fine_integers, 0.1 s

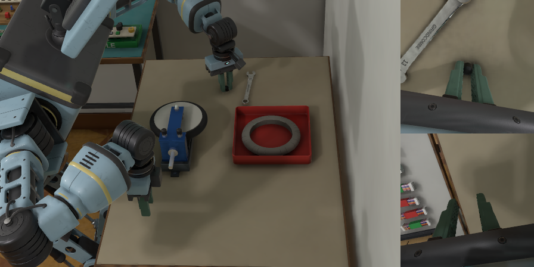R 359 -340 168, 0 0 -100, 1 100 0, 30. L 497 309 15, 0 0 -100, -89 -46 0, 13. Base. Camera 679 -1379 1322, -12 74 -66, 99 9 -9
35888,-33953,16764,-212,-31380,3,2973,49695,30940,1471,26816,-16352,7,1340,0,0,0

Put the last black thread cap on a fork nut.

35869,-33948,16747,-210,-31380,3,2973,49620,30729,5671,26825,-16354,36,40,15,12,1
